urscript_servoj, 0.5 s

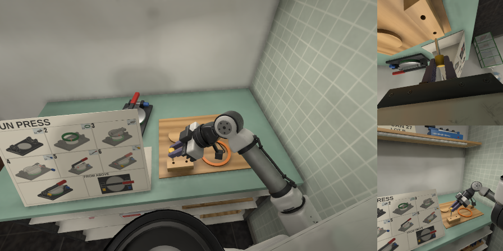R joints 110 62 -82 136 105 -80 -39, 554 -85 124, 31 65 -70, -90 44 0, 20. Torso joints 619. Base. Camera 244 -27 609, 62 -23 -75, -35 -94 0
servoj([1.9230, 1.0849, -1.4331, 2.3738, 1.8344, -1.3892, -0.6831])
rq_move(208)
set_torso([0.619])
set_base([0.000, 0.000, 0.0000])

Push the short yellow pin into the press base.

servoj([1.8906, 1.1091, -1.4029, 2.3472, 1.8587, -1.3808, -0.5794])
rq_move(255)
